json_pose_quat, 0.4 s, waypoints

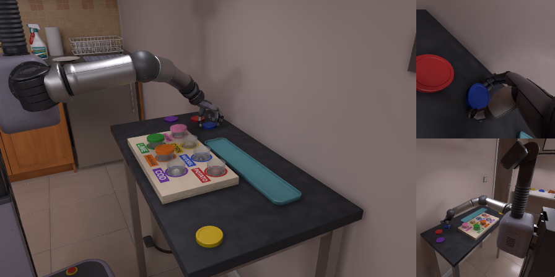R 664 -68 872, 0 0 -100, 94 -34 0, 55, tips 13 4 104, 20 72 105, 5 71 105, -8 34 55. Base. Camera -11 -1090 1336, 50 77 -40, 83 -55 -2
{"arm": {"position": [0.664, -0.068, 0.872], "rotation": [0.001, -0.819, -0.574, 0.001], "gripper": 0.055, "thumb": [0.013, 0.004, 0.104], "index": [0.020, 0.072, 0.105], "middle": [0.005, 0.071, 0.105], "ring": [-0.008, 0.034, 0.055]}, "base": [0.000, 0.000, 0.000]}

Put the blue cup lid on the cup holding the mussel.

{"arm": {"position": [0.663, -0.069, 0.885], "gripper": 0.038, "thumb": [0.013, 0.019, 0.103], "index": [0.019, 0.064, 0.105], "middle": [0.005, 0.065, 0.104], "ring": [-0.008, 0.034, 0.052]}}
